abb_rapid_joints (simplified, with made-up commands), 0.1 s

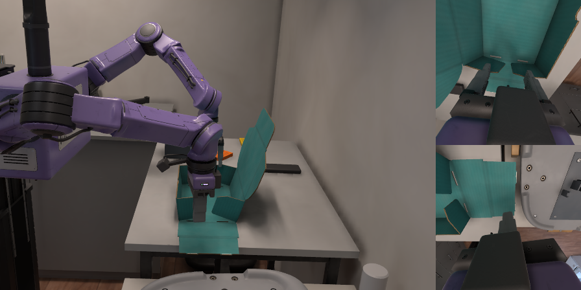R joints 124 45 48 98 -43 -85 50, 519 -245 94, 0 1 -100, 26 -97 -1, 0. L joints 129 23 42 98 -36 -70 -16, 511 127 88, 4 1 -100, -100 -6 -4, 75. Torso joints 730. Base. Camera 579 -1174 603, -3 94 -33, 100 5 6
T_ROB_R: MoveAbsJ [124.5,45.1,47.8,98.4,-42.8,-84.8,50.1], v10, fine, tool0;
T_ROB_R: g_MoveTo 0.0;
T_ROB_L: MoveAbsJ [129.3,22.7,42.0,98.1,-36.1,-70.3,-16.3], v10, fine, tool0;
T_ROB_L: g_MoveTo 75.2;
Set_torso [730.4];
Set_base [0.0,0.0,0.0];

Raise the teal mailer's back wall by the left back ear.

T_ROB_R: MoveAbsJ [120.7,45.8,44.4,94.5,-46.3,-80.1,55.1], v300, fine, tool0;
T_ROB_L: MoveAbsJ [126.3,22.4,42.1,95.4,-34.8,-71.2,-18.3], v150, fine, tool0;
T_ROB_L: g_MoveTo 76.6;
Set_torso [728.8];
